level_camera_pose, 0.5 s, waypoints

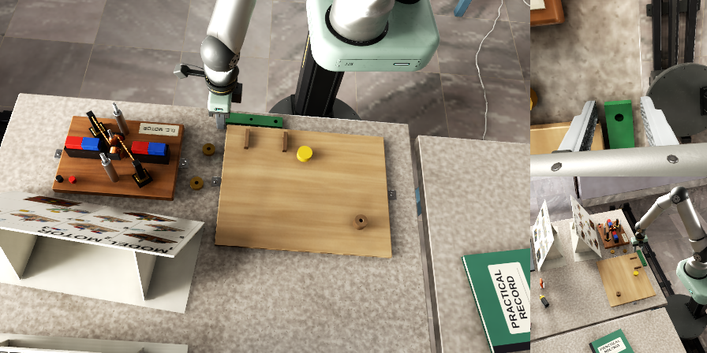R -44 919 608, 0 100 0, 7 0 100, 45. Base. Camera 923, 6 90 44, 100 -6 0
R489730402500600500507500600045 B500500500

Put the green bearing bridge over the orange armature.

R488730402500600500507500600000
